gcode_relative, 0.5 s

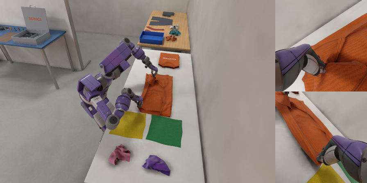R 346 92 878, 1 2 -100, 66 75 2, 0, tips 13 49 122, 22 46 124, 1 50 127, -13 47 122. L 242 598 869, 0 0 -100, -85 -53 0, 0, tips 15 -38 125, 22 -51 126, 4 -45 125, -13 -47 122. Base. Camera 891 -806 1956, -40 64 -66, 84 54 2

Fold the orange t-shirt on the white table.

T1 G91 G1 X40.2 Y13.7 Z8.8 A2.8 B-2.9 C-2.0 S0.0
T2 G91 G1 X23.5 Y12.5 Z20.1 A0.6 B-1.1 C0.5 S0.0
